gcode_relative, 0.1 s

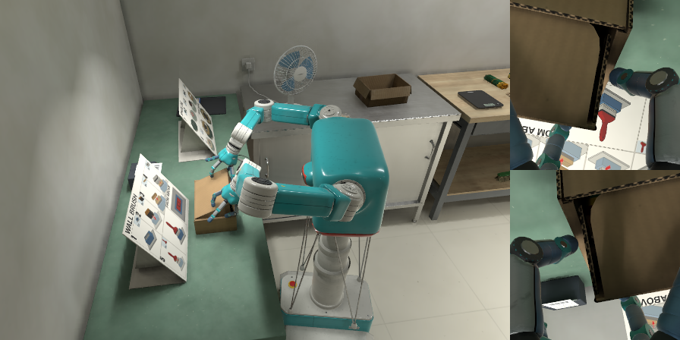R 518 -56 104, 48 19 -86, 53 71 46, 51, tips 0 -29 123, 95 0 109, 0 36 124, -91 0 113. L 467 163 105, 51 6 -86, -80 39 -45, 48, tips 0 26 122, 97 0 107, 0 -35 124, -96 0 109. Base. Camera 220 1138 1045, 9 -79 -60, -99 -10 -2

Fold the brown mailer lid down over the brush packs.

T1 G91 G1 X-2.1 Y-2.5 Z-4.0 A-0.3 B0.8 C3.0 S45.2
T1 M100 (index) 1.3 0.0 -0.8
T2 G91 G1 X-2.7 Y0.9 Z-3.6 A0.0 B0.8 C-3.0 S46.4
T2 M100 (middle) 0.0 1.0 -0.4
